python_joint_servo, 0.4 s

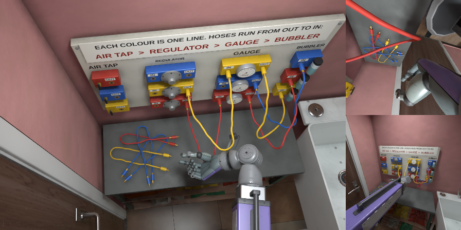R joints 20 86 24 60 -96 109, 589 26 241, 45 89 8, -32 24 -92, 9, tips 14 28 122, 15 67 123, 6 36 87, -9 31 78, -18 33 71. Torso joints 686. Base. Camera 327 128 1277, 38 -9 -92, -24 -97 0
arm.servo_j([0.353, 1.505, 0.024, 1.047, -1.677, 1.896])
arm.gripper.move(0.009)
arm.move_thumb(0.014, 0.028, 0.122)
arm.move_index(0.015, 0.067, 0.123)
arm.move_middle(0.006, 0.036, 0.087)
arm.move_ring(-0.009, 0.031, 0.078)
arm.move_little(-0.018, 0.033, 0.071)
torso.move(0.686)
base.move(0.000, 0.000, 0.000)

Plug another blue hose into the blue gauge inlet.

arm.servo_j([0.210, 1.474, 0.014, 0.951, -1.835, 1.884])
arm.move_index(0.014, 0.068, 0.123)
arm.move_middle(0.006, 0.036, 0.086)
